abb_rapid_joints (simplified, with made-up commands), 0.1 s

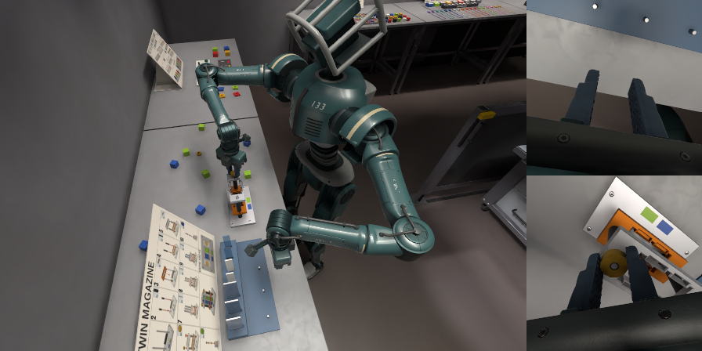R joints 92 33 -104 116 -94 78 -126, 375 -95 154, 0 0 -100, -48 88 0, 25. L joints 71 65 -79 110 81 -87 -155, 420 303 147, 0 0 -100, -34 -94 0, 32. Torso joints 504. Base. Camera 626 581 919, -34 -58 -74, -86 51 -1
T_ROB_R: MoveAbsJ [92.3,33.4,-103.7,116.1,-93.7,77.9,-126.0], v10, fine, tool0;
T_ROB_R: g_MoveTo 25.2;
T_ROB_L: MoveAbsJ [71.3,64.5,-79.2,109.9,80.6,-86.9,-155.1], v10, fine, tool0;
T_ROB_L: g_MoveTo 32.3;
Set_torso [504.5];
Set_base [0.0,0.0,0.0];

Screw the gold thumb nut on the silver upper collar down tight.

T_ROB_R: MoveAbsJ [91.2,33.6,-102.4,115.8,-93.7,78.9,-96.4], v60, fine, tool0;
T_ROB_R: g_MoveTo 16.5;
Set_base [-0.2,0.1,0.0];
